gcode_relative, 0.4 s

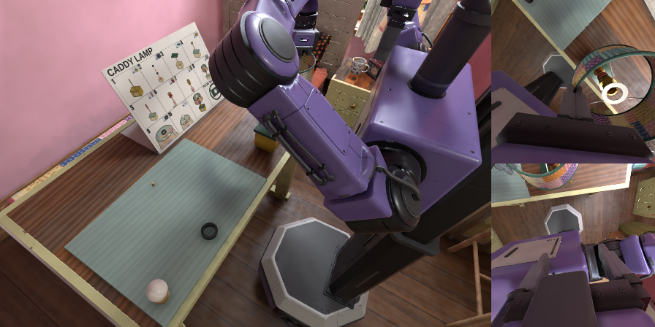R 147 -144 1166, 0 0 -100, 0 -100 0, 94. L 329 -45 1073, -7 10 -99, 54 -83 -12, 4. Base. Camera 175 546 1436, 26 -58 -77, -89 -46 5

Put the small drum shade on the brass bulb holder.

T2 G91 G1 X-0.1 Y-0.9 Z-9.2 A0.0 B0.0 C0.0 S0.6
